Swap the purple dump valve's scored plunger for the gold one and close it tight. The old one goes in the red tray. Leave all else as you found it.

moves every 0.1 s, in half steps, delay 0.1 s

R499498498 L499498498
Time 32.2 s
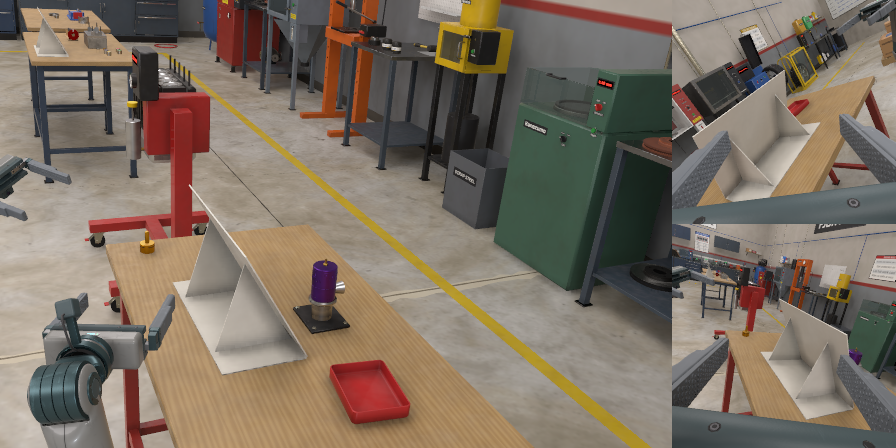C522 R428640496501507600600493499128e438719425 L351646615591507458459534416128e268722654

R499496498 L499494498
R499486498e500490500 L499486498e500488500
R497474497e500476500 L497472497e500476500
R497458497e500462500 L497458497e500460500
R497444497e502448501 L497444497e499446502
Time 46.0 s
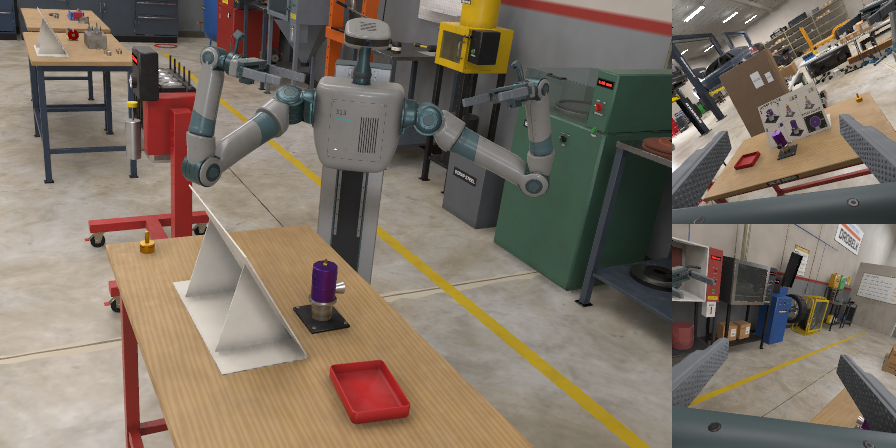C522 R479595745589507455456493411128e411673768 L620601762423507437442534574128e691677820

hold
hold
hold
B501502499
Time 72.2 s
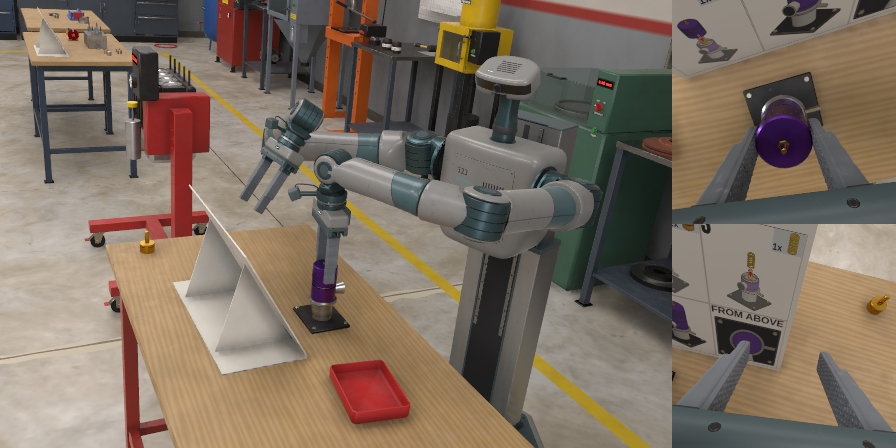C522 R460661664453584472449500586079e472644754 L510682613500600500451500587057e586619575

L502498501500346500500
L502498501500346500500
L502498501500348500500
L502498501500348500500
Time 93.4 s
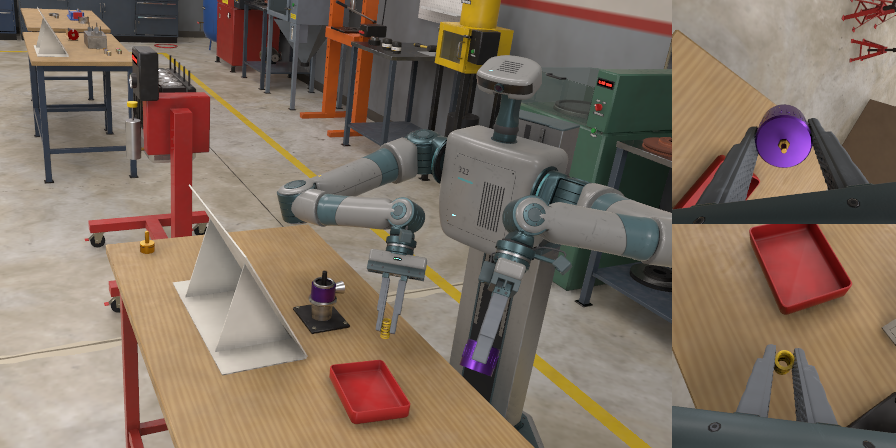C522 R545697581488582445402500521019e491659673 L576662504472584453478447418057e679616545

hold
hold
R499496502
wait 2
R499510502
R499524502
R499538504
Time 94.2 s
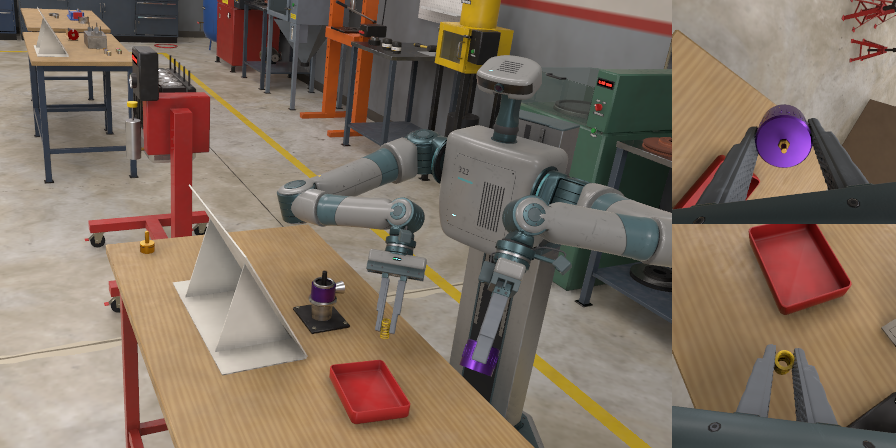C522 R545699581488583445402500521019e491660674 L576662504472584453478447418057e679616545

R501540504
R501536504
R501526502
R501516502
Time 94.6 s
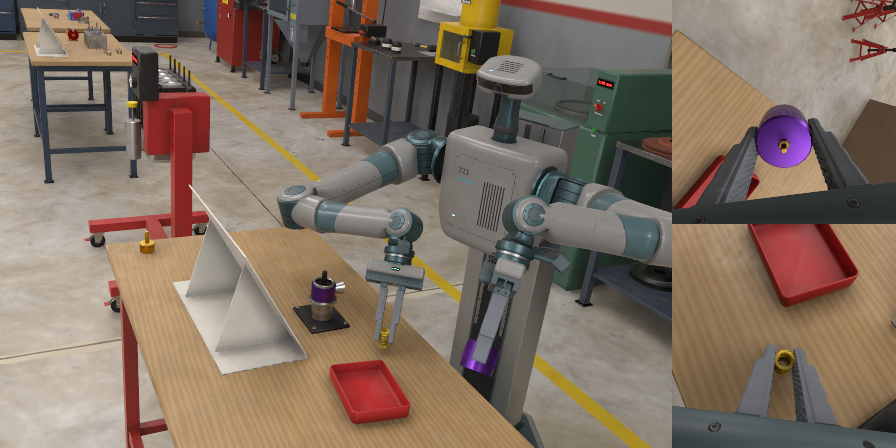C522 R545705581488582445402499521019e491664675 L576662504472584453478447418057e679616545

R501510504500500500526
hold
hold
hold
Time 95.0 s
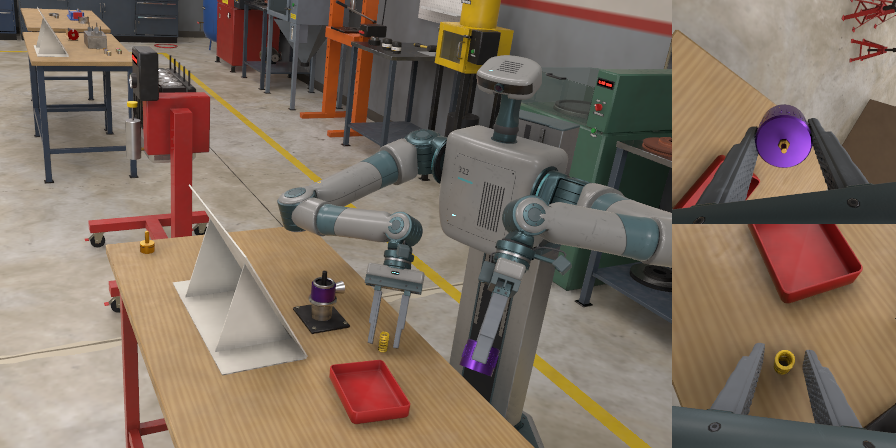C522 R545706581488583445402499521045e491665675 L576662504472584453478447418057e679616545

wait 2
R501472502
R497446505498500499514
R485412515498504499500e484444501
R470396527498508501500
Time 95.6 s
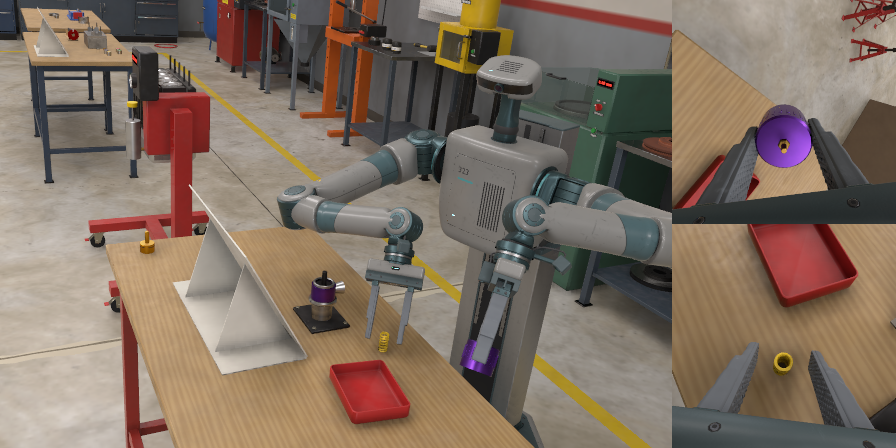C522 R544700581488582444402500521059e491661675 L576662504472584453478447418057e679616545

R451384541498512501500
R440386552500514500500
R428392562500516500500
R420402569500520500500
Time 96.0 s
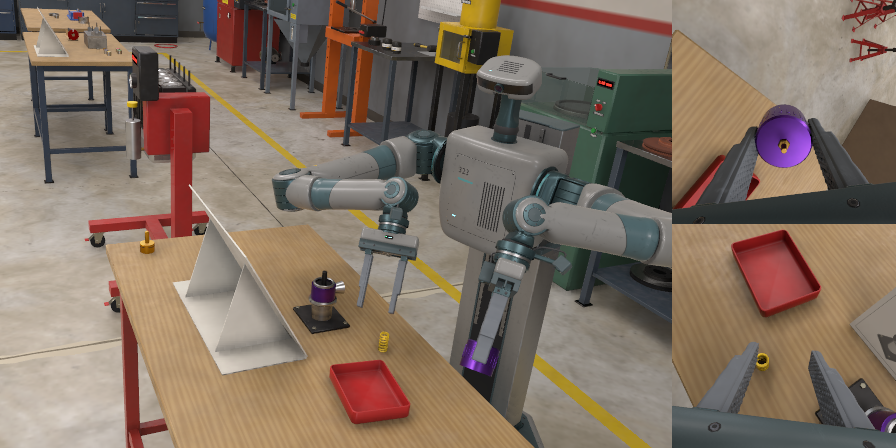C522 R536682588484582445404500528059e485650679 L576662504472584453478447418057e679616545

R412418577498522501500
R403438584498524501500
R397462590499526502500
R398482587499526502500
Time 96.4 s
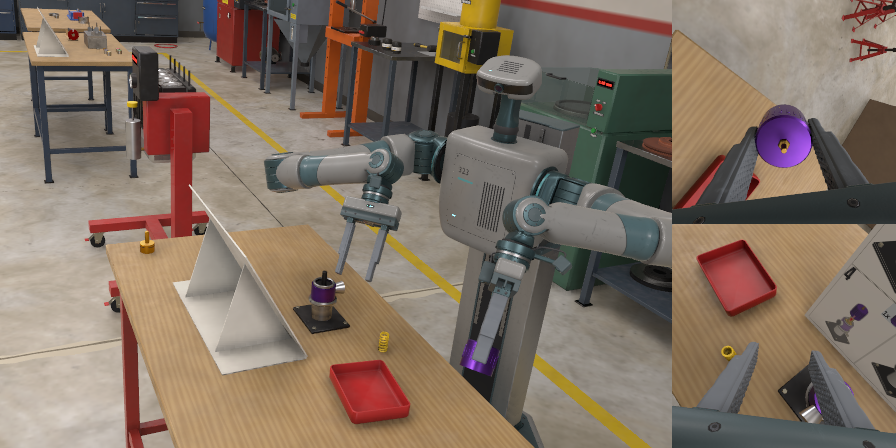C522 R521671600477581446408500539059e478644692 L576662504472584453478447418057e679616545

R413502575499522502500e469502588
R435514556498516501500
R462514536
hold
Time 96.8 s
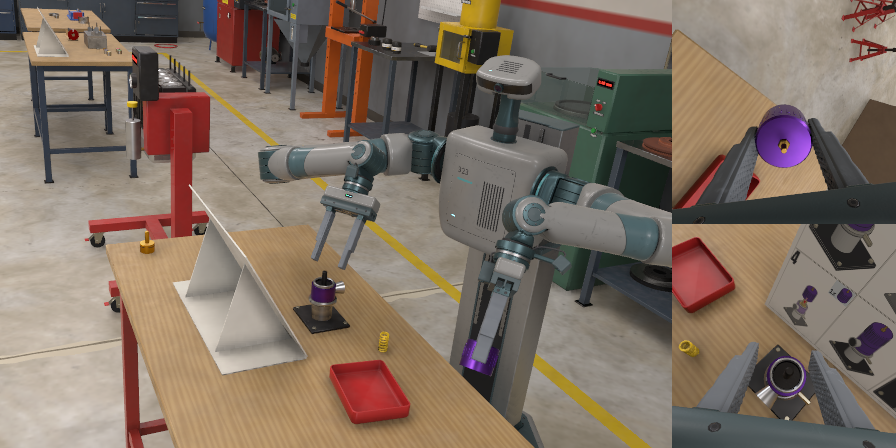C522 R509672610471580448413500548059e474644704 L576662504472584453478447418057e679616545

R494504508
hold
hold
hold
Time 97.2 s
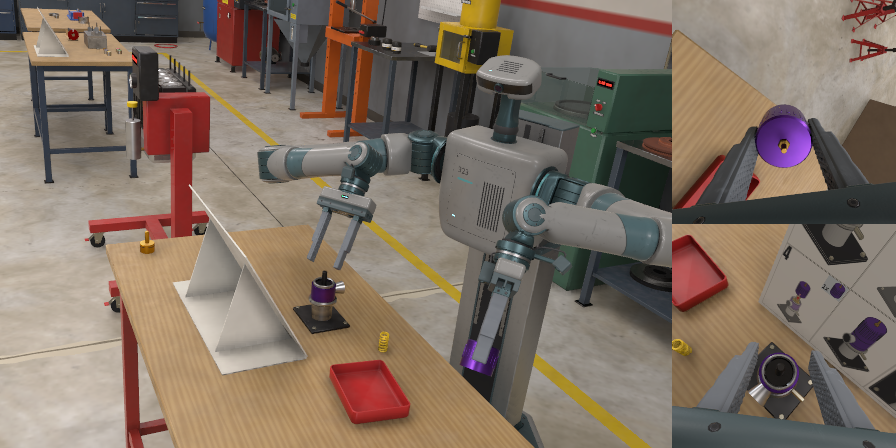C522 R508673611471580448413500549059e474645705 L576662504472584453478447418057e679616545

R501518504500500500476
R503538503
R503552503
R501550502
R501534502
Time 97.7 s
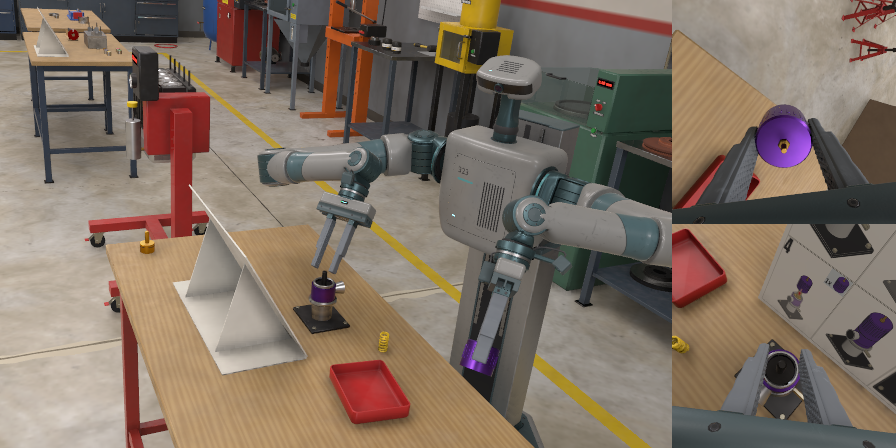C522 R509679611471581448413500549035e474649706 L576662504472584453478447418057e679616545

R501518502
hold
R501500504500500500464
hold
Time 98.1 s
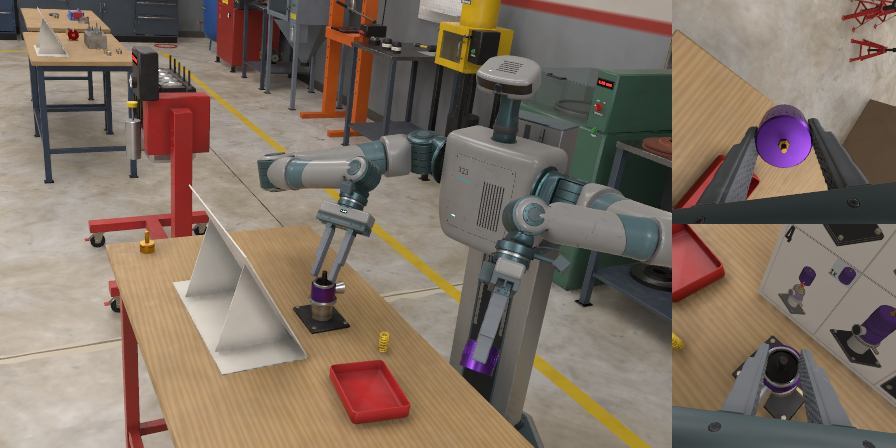C522 R509682611471580448413500549035e474651707 L576662504472584453478447418057e679616545

hold
R501498502
hold
hold
hold
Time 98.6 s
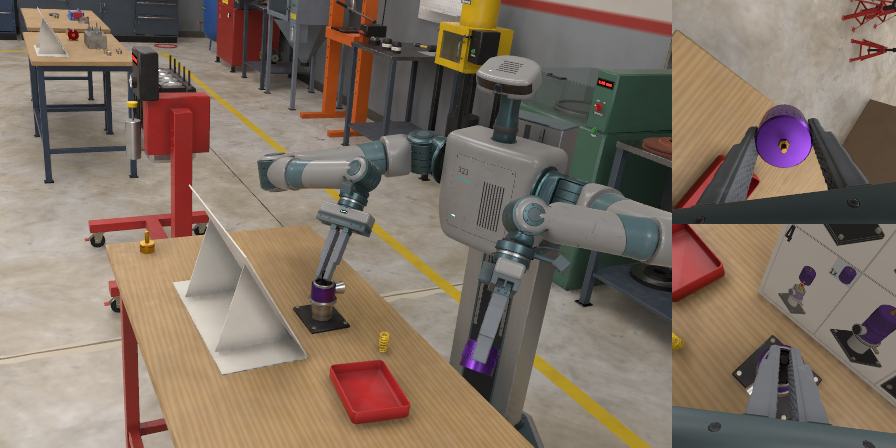C522 R509682611471581448413500549010e474651707 L576662504472584453478447418057e679616545

R501478504
R501458504
R501434502
R503422497
R510426470500498500500
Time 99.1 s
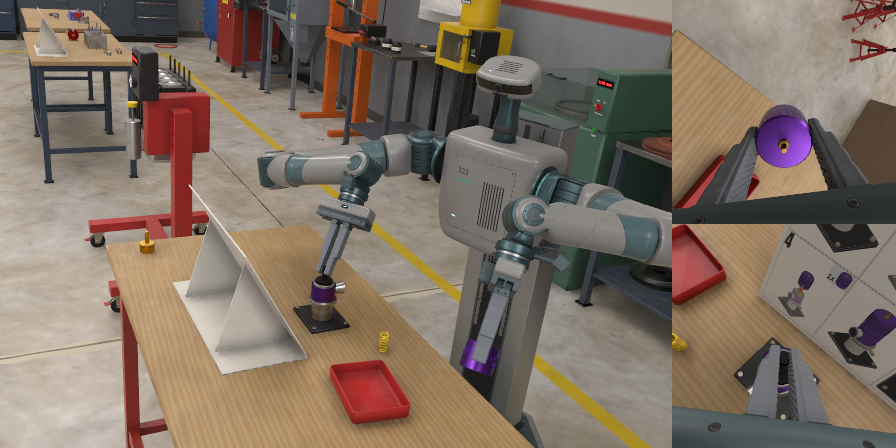C522 R509676611471581448413500549010e474646705 L576662504472584453478447418057e679616545

R522442438500494500500e515458437
R531464406500492500500
R538484385498488501500
R542494376498486501500
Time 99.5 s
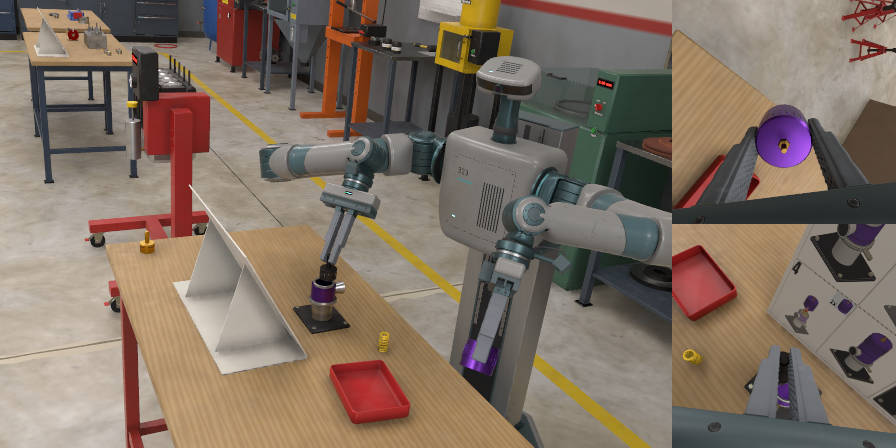C522 R512668601473581448411500546010e477640693 L576662504472584453478447418057e679617545

R543500373498486501500
R545502373498486501500
R545504373498486501500
R545504373496484501500
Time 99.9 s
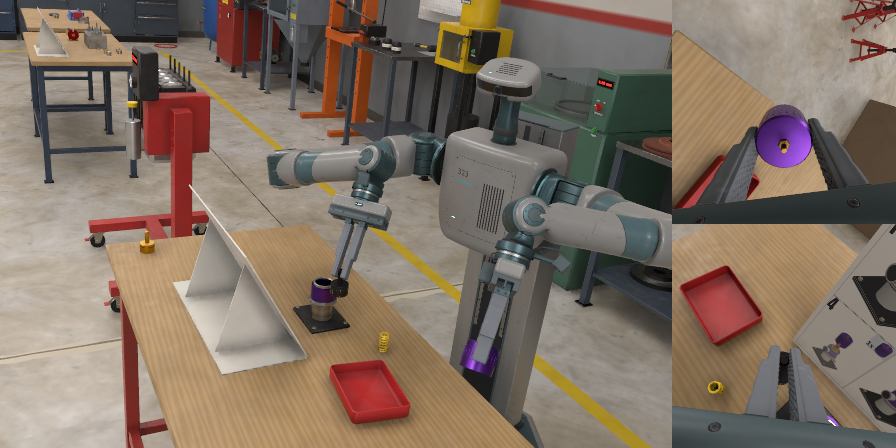C522 R519668580477581446408500540010e485640678 L576662504472584453478447418057e679617545

R543504373496484501500
R543504373496484501500
R543506373498486501500
R542516376498486501500
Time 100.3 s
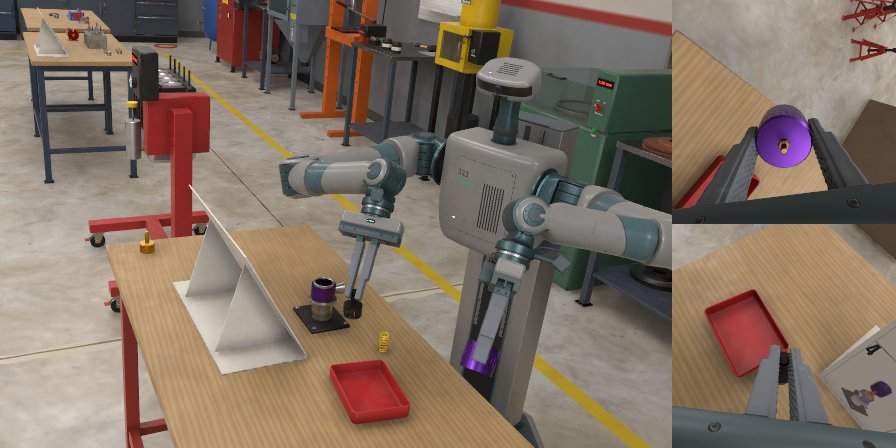C522 R526669560482581444405500532010e495640664 L576662504472584453478447418057e679617545

R541530382498486501500
R533556403496488501500
R525578428496488501500
R515582456
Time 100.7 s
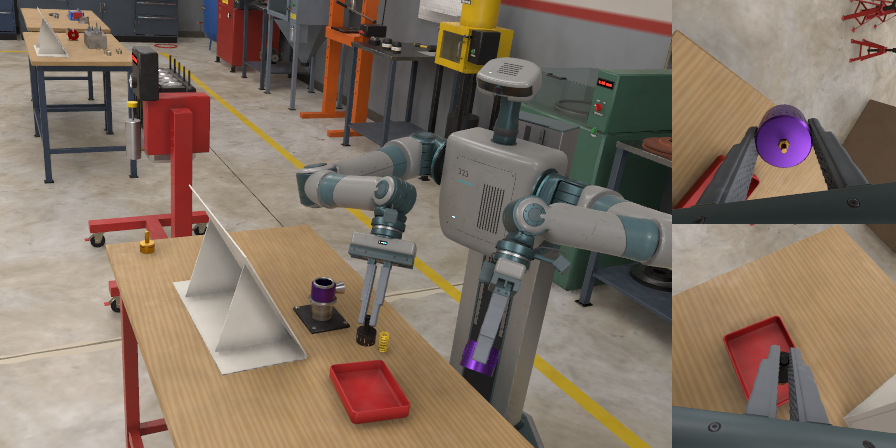C522 R532675541485581443403500525010e506642653 L576662504472584453478447418057e679617545

R508572477498494501500
R504546491
hold
hold
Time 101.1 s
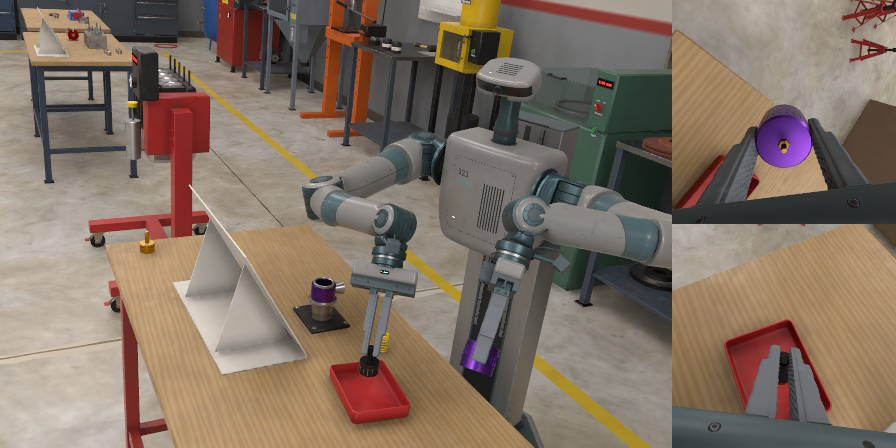C522 R533686537487581442402500522010e507648652 L576662504472584453478447418057e679617545

hold
hold
hold
R499518504
R501536504
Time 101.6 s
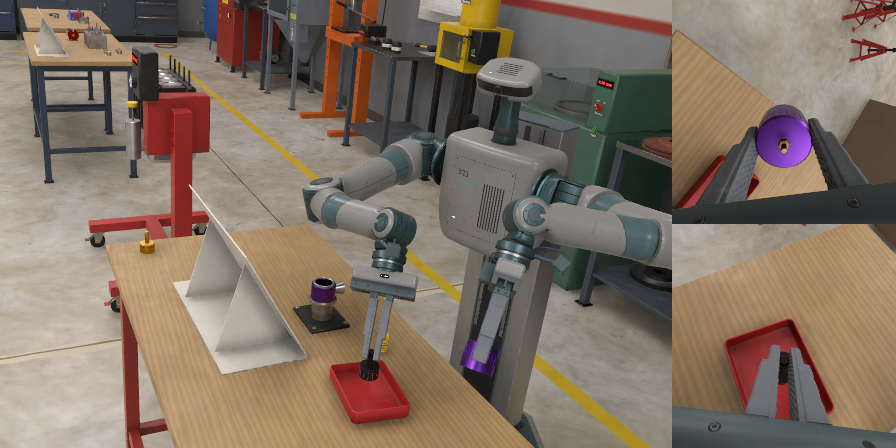C522 R534686537487581442402500522010e507648652 L576662504472584453478447418057e679617545

R501556504
R501560504
R501548504
R499534504
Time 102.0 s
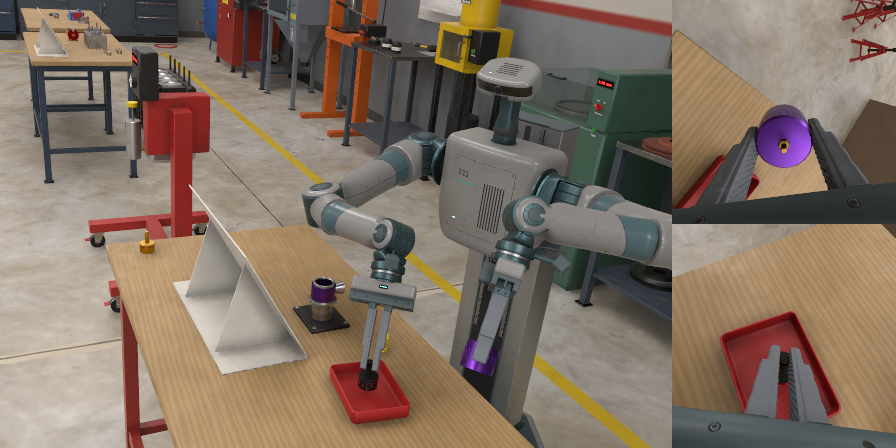C522 R534695537487581442402500522010e508654653 L576662504472584453478447418057e679617545

R499518504
R501510502500500500529
hold
R501500502
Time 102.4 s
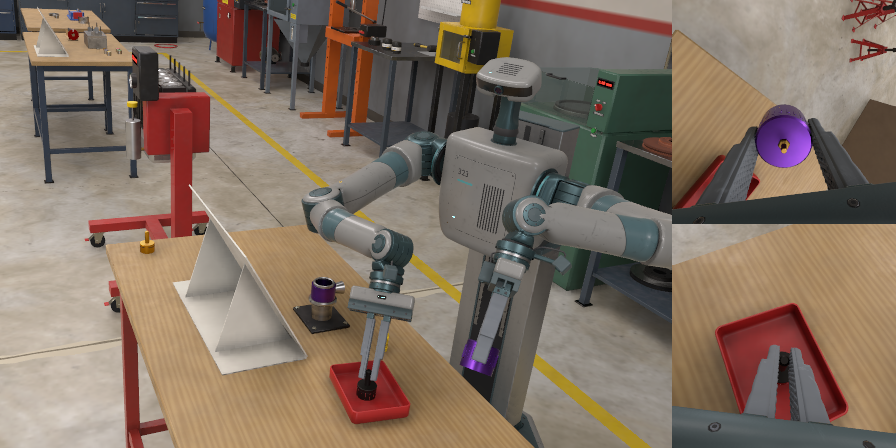C522 R534699537487581442402500522039e508655653 L576662504472584453478447418057e679617545

hold
hold
hold
R501470504
R500444506500500500520
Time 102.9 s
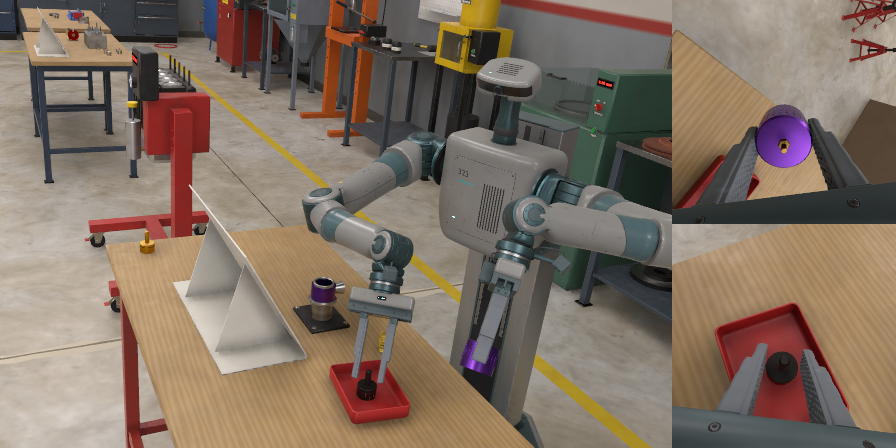C522 R534698537487581442402500522039e508655653 L576662504472584453478447418057e679617545

R491416527500502500500
R483406557500506500500
R471412589500510500500
R462428615500512500500
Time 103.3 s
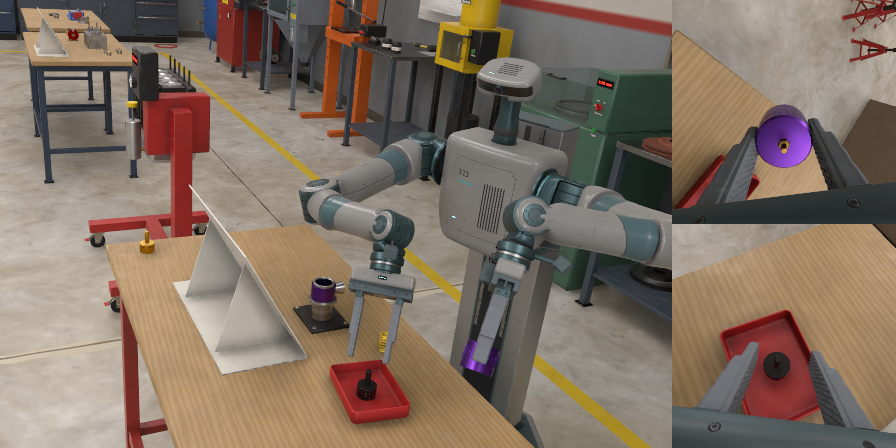C522 R532685543486580442403500524059e503648656 L576662504472584453478447418057e679617545

R458442629500514500500
R453448636500516500500
R452452638500518500500
R448456640502518499500
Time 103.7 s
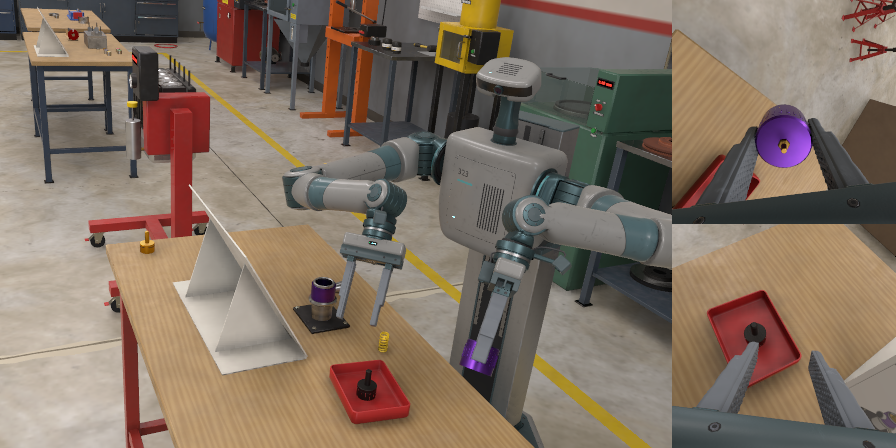C522 R525676563481580443405500532059e491645669 L576662504472584453478447418057e679617545

R444462639502520499500
R439468638502522499500
R433476638502524499500
R429482637502526499500
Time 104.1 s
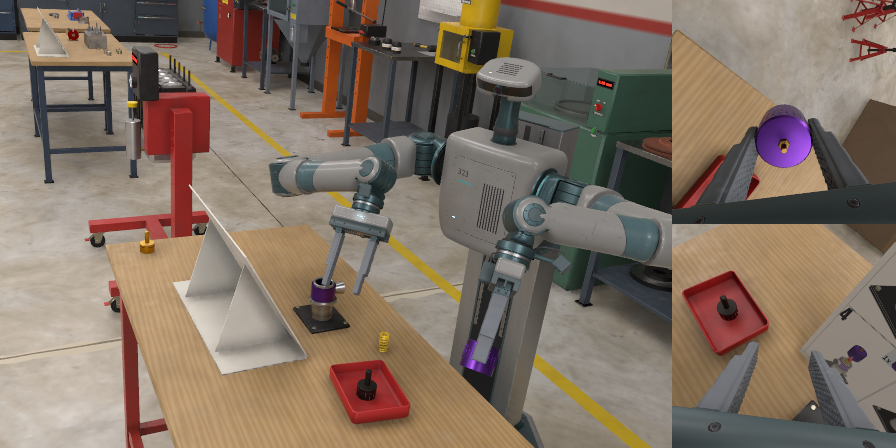C522 R515671584475580445409500542059e482644684 L576662504472584453478447418057e679617545

R425488638502526499500
R422492636502528499500e460494607
R420496635502528499500e463492612
R418498636502530499500
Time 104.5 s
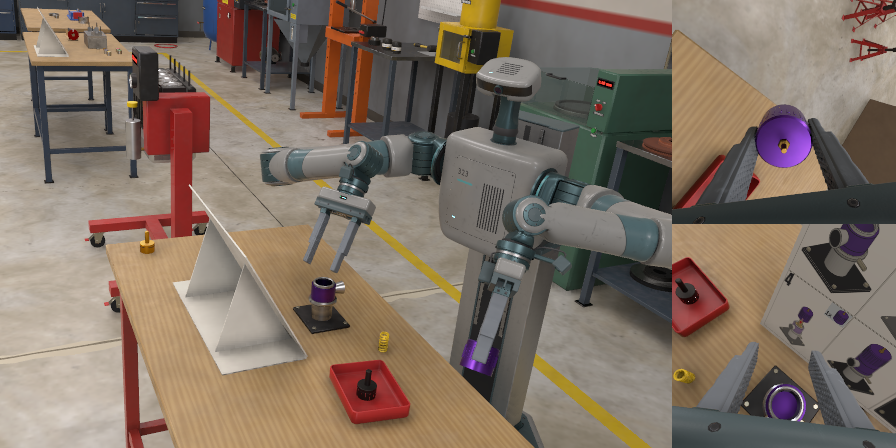C522 R503669605467580450416500555059e475643701 L576662504472584453478447418057e679616545

R418498636502530499500
R417498634502530499500
R419498633502530499500
R419498633502530499500
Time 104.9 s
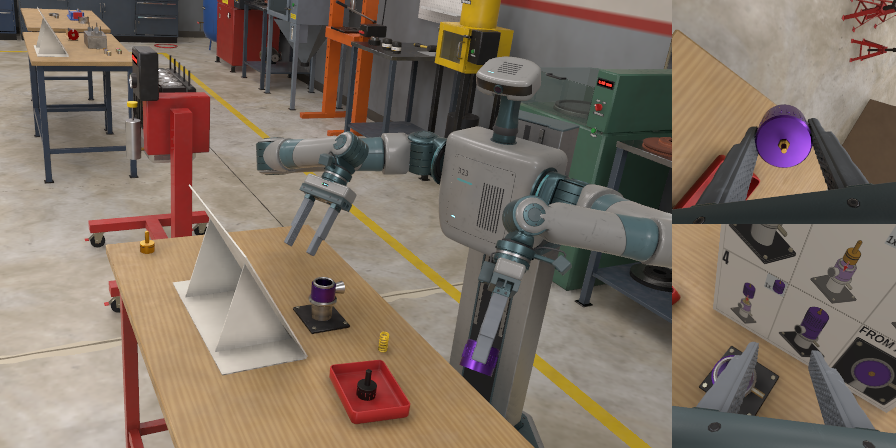C522 R490669626460580456426500567059e470643721 L576662504472584453478447418057e679617545

R419496633502530499500
R419498633502530499500
R419498633502530499500e506496631
R419498631500530500500e514490635
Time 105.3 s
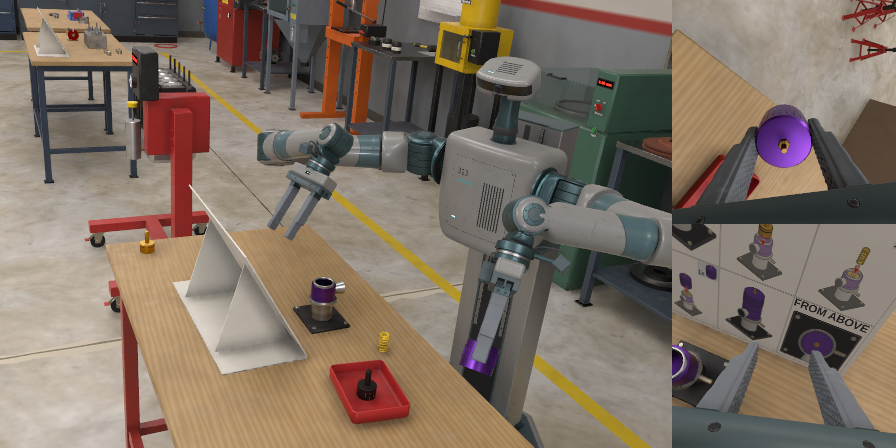C522 R477669646454581463438500578059e470643741 L576662504472584453478447418057e679617545

R414498628500530500500
R409498626501530502500
R406502622501528502500
R400504616501528502500
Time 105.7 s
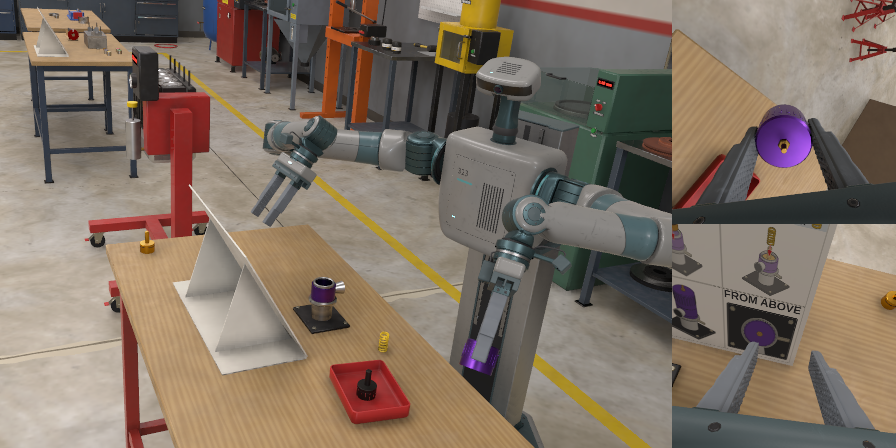C522 R463669666448580471451500587059e474641762 L576662504472584453478447418057e679617545

R391508608500526500500
R384510597500524500500
R377514585500522500500
R371516572501520502500
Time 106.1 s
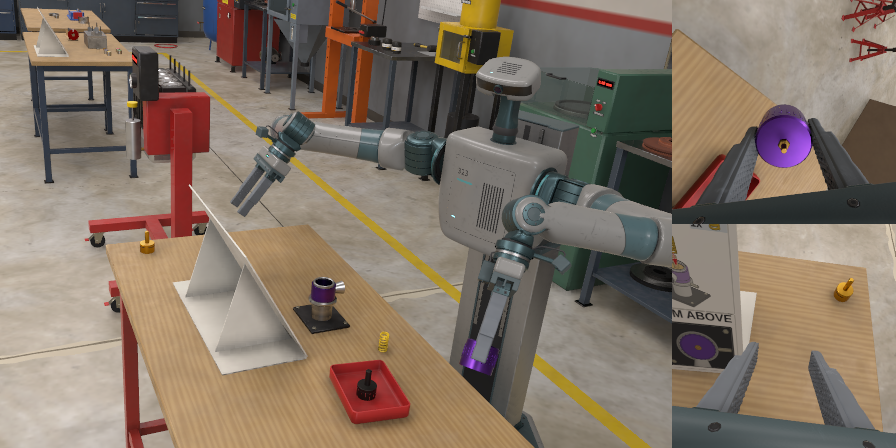C522 R445671681445581478463500593059e479641778 L576662505472584453478447418057e679617545

R365520553501518502500
R360524536501514502500
R360528519501512502500e490508478
R358530505501508502500
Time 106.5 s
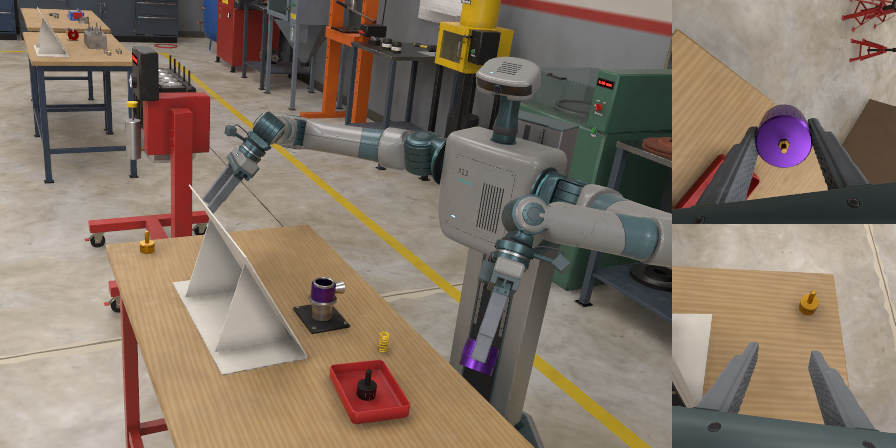C522 R423675688444581483472500596059e480642780 L576662504472584453478447418057e679617545

R358528497501506502500
R359530492501506502500
R360534492
R369540492499506502500
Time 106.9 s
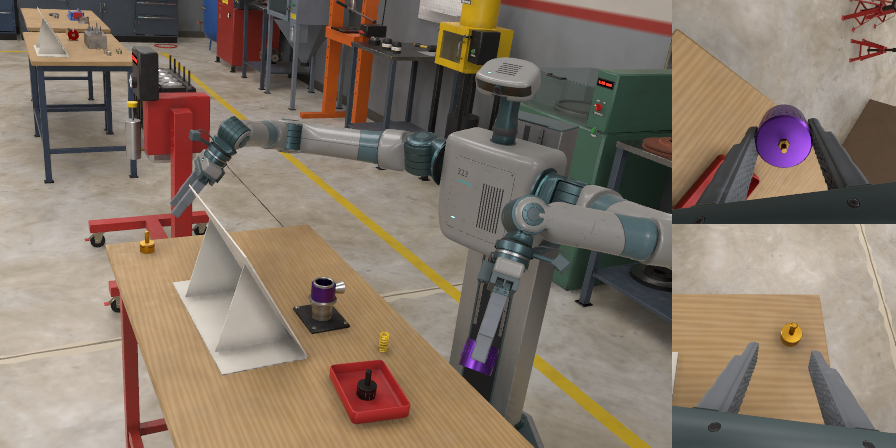C522 R400680688444581486475500597059e477644772 L576662504472584453478447418057e679617545

R394544493
R426542494
R459530495501500504500
R482516497
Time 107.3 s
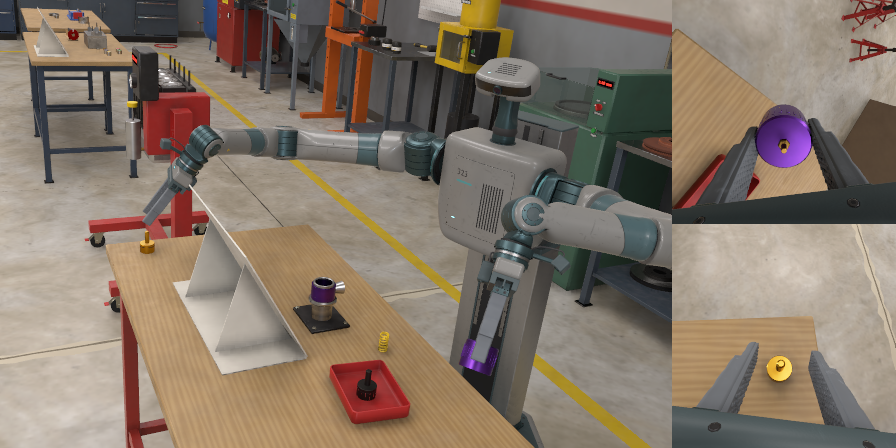C522 R386687687443581486477500597059e474647764 L576662504472584453478447418057e679617545

hold
L502498501
hold
hold
hold
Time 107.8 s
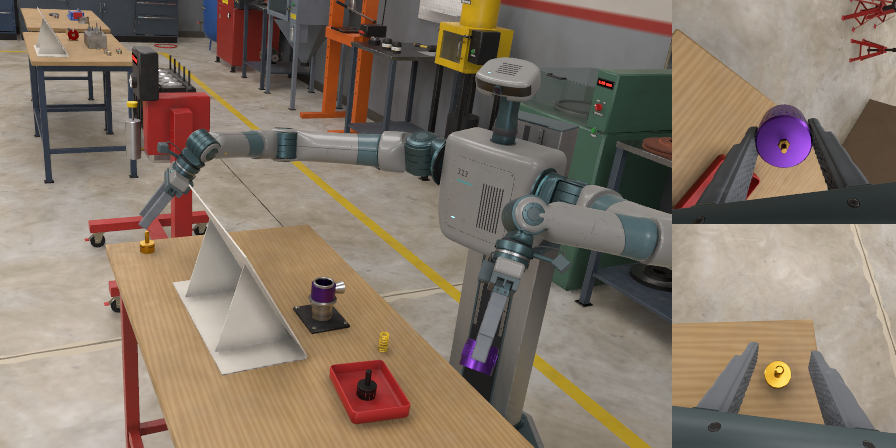C522 R385688687442581486477500597059e474648763 L576662505472584453478447418057e679617545

hold
R506496498
hold
hold
hold
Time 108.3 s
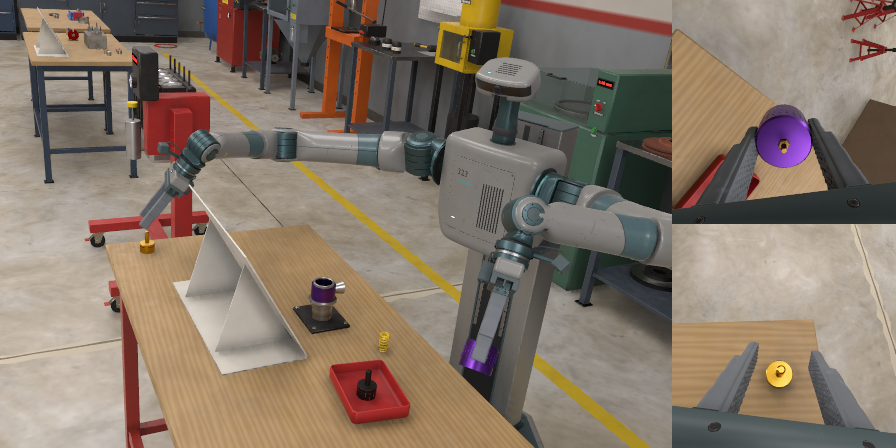C522 R385688686442580486477500597059e474648763 L576662505472584453478447418057e679617545

R502498499
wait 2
R502512501500500500476
R502526501
R503542503
R502550501
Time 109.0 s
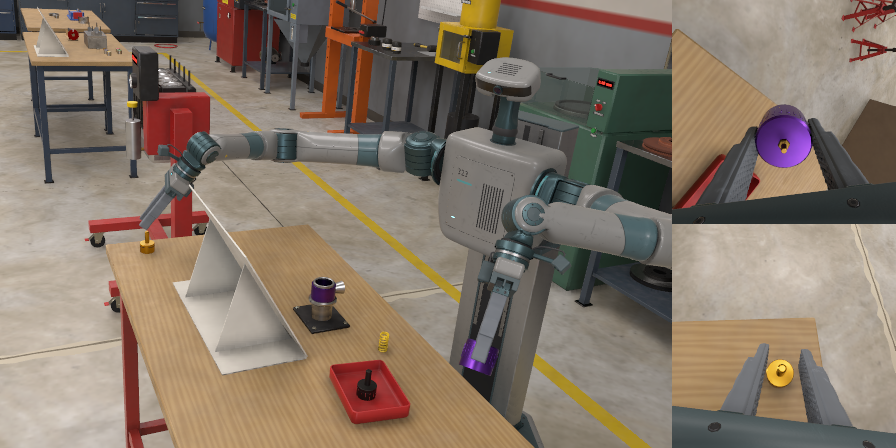C522 R385691686442581486477500597035e474649764 L576662505472584453478447418057e679617545

R503550503
R502540501
R504526501
hold
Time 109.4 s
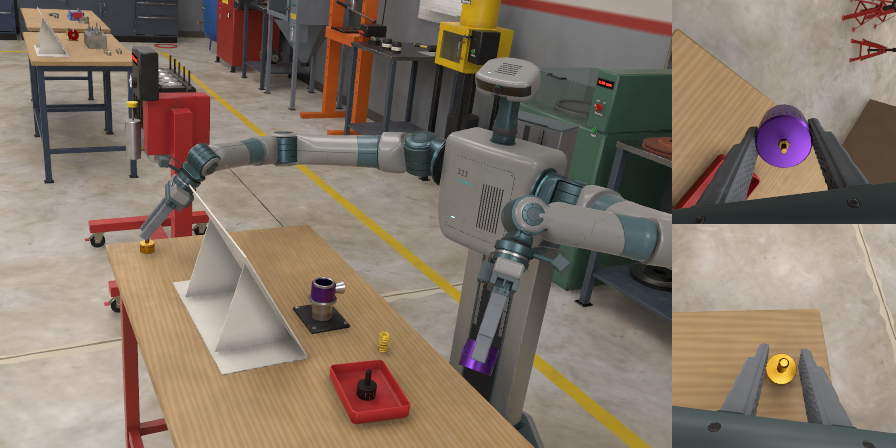C522 R385699686442581487477500597035e475651764 L576662505472584453478447418057e679617545

hold
R502500501500500500464
hold
hold
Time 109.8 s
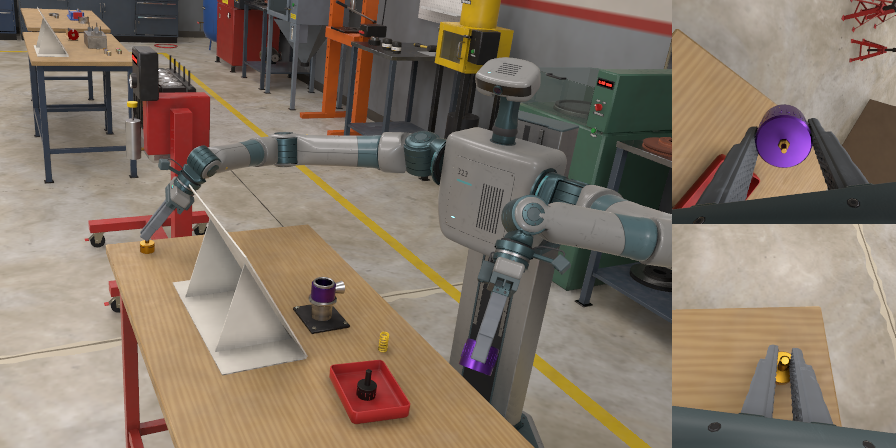C522 R385699686442581486477500597011e475652764 L576662505472584453478447418057e679617545

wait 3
R502474501
R504448501
R525418501
R553404504498498501500e502464520
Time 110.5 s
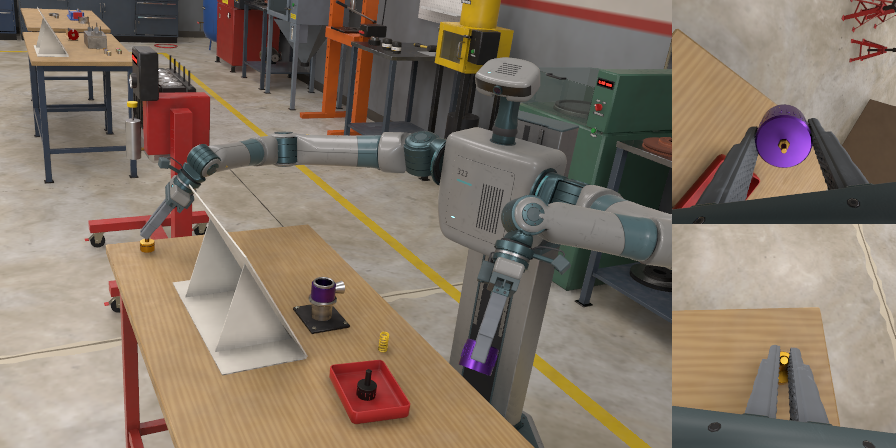C522 R386696686442581487477499597010e475650764 L576662505473584453478447418057e679617545

R587412506e509464539
R613428509500496500500
R629444509500494500500
R637454507
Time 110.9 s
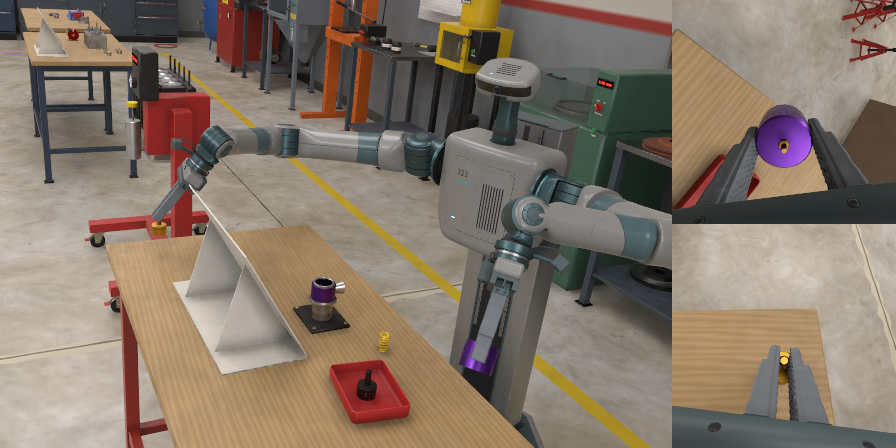C522 R399682687442580485475500597010e477645773 L576662505472584453478447418057e679617545

R639456506499494498500
R638456504499494498500
R639458498501492498500
R640460487501490498500
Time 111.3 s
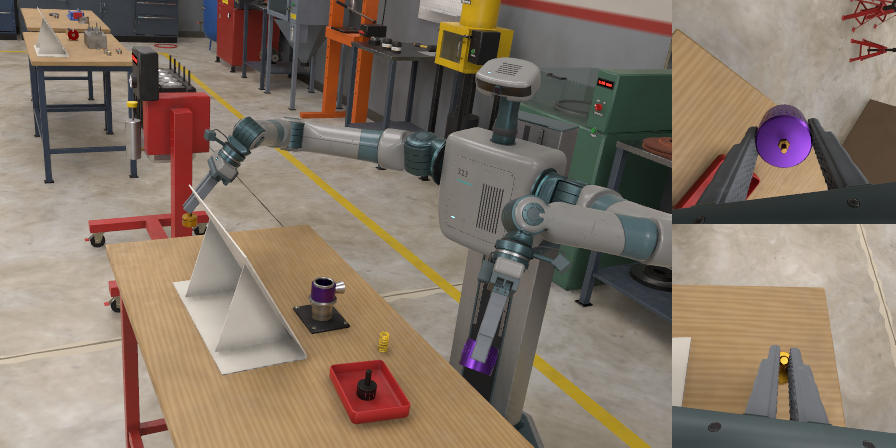C522 R420676688442580483472500596010e480642780 L576662505472584453478447418057e679617545

R638464473501486498500
R636466459499484498500
R632472446499480498500e482492459
R628476432499478498500e475492441
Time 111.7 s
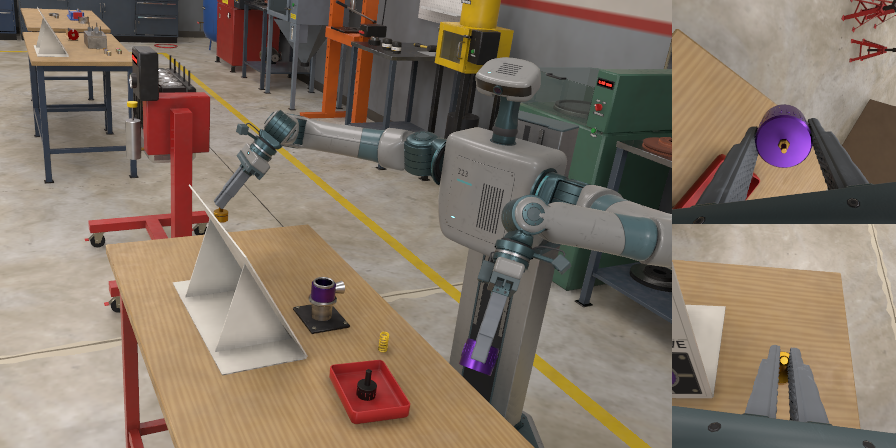C522 R441670684444580479465500594010e479641778 L576662505472584453478447418057e679617545

R623480421500476500500
R618484412500474500500
R614486403500472500500
R608490397499470498500
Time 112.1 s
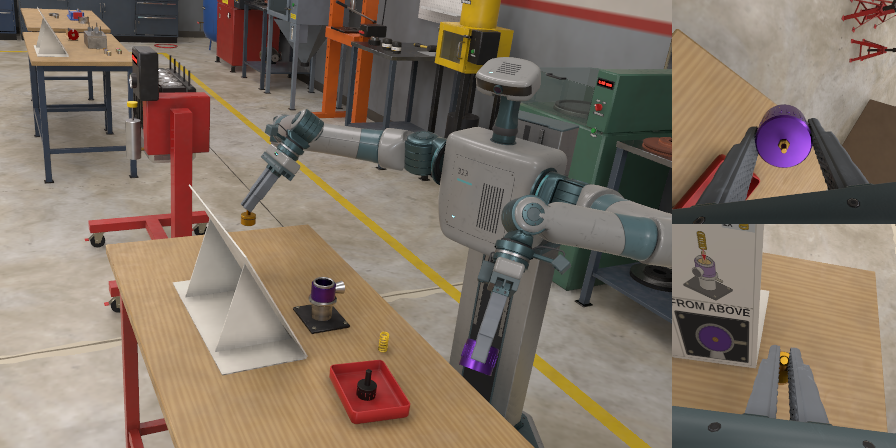C522 R460667672447580472453500588010e475640766 L576662504473584453478447418057e679617545

R602494390499468498500e472500379
R597496387500468500500e475502376
R594498384500468500500e480502373
R594498384500468500500e487500368
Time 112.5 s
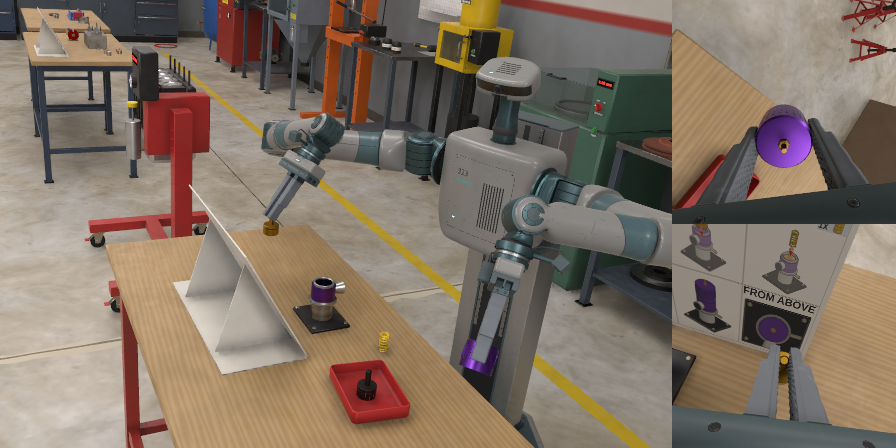C522 R476666654453580464439500579010e470641747 L576662504473584453478447418057e679617545

R591498383500468500500
R591498383500468500500
R589500383499468498500
R589500383498468499500
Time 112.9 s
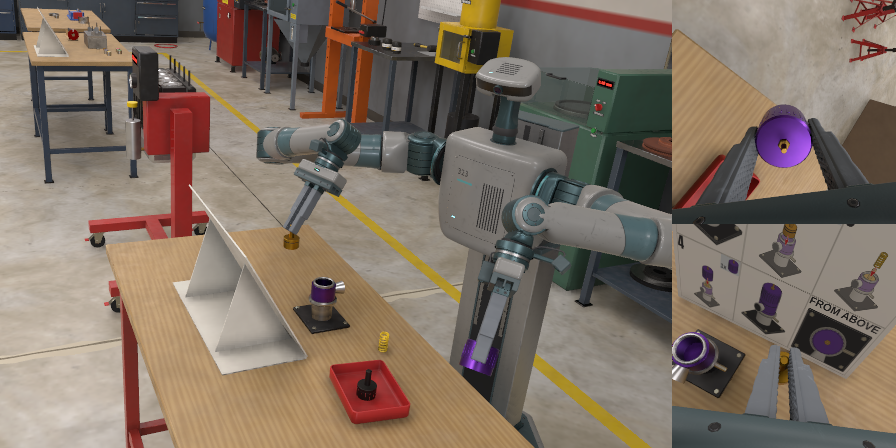C522 R490667635459581457426499568010e470641726 L576662504472584453478447418057e679617545

R588502386498468499500
R583506391498470501500
R570516411498474501500e521508413
R552522435498480501500e515516442
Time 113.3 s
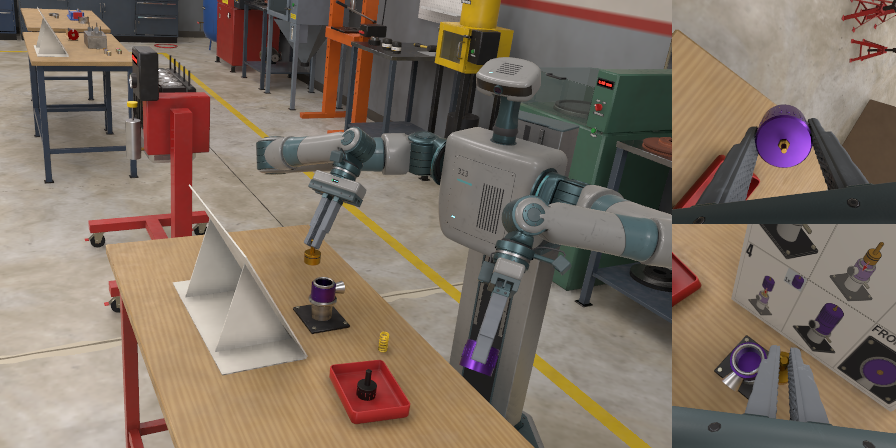C522 R504668617468581451416500554010e473642708 L576662504472584453478447418057e679617545

R531518464e508512471
hold
hold
hold
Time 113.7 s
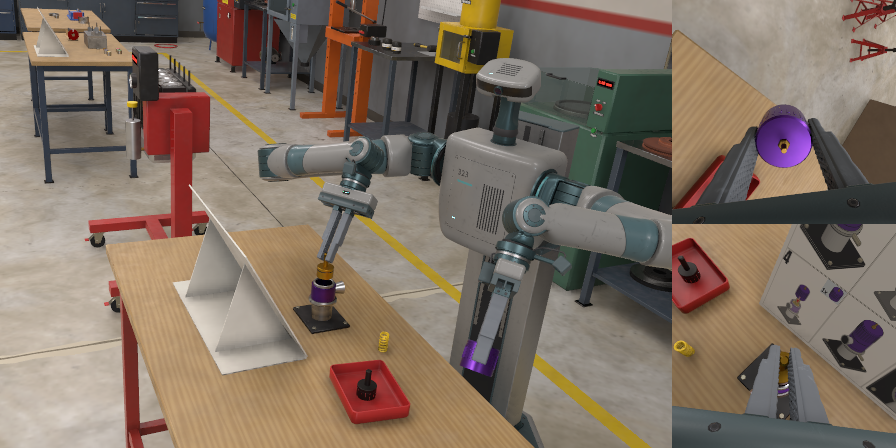C522 R509670610471581448413500549010e474643704 L576662504472584453478447418057e679617545

hold
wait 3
R497498505
hold
hold
